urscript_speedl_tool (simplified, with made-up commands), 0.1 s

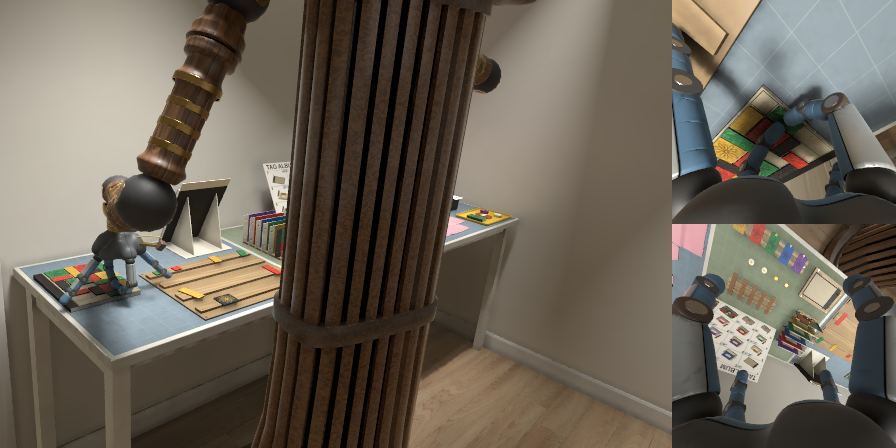R 75 224 1824, 0 100 0, -83 0 -56, 195, tips 0 -110 179, 109 0 179, 0 109 179, -109 0 179. L -519 652 1285, 0 100 0, 74 0 -67, 7, tips 0 14 162, 144 0 160, -1 -13 162, -143 0 161. Base. Camera 1470, 3 29 96, 99 -11 0

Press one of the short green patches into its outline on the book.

right: speedl(in_tool([0.000, 0.000, 0.000, 0.00, 0.00, 0.00]), a=5)
right: rq_move(0)
right: set_thumb([0.000, 0.000, 0.000])
right: set_index([0.000, 0.000, 0.000])
right: set_middle([0.000, 0.000, 0.000])
right: set_ring([0.000, 0.000, 0.000])
left: speedl(in_tool([0.213, 0.039, -0.062, -0.01, 0.01, -0.35]), a=5)
left: rq_move(219)
left: set_thumb([0.000, 0.041, -0.002])
left: set_index([0.000, 0.000, 0.000])
left: set_middle([0.000, -0.038, -0.004])
left: set_ring([-0.013, 0.000, -0.014])
set_base([0.000, 0.000, 0.00])
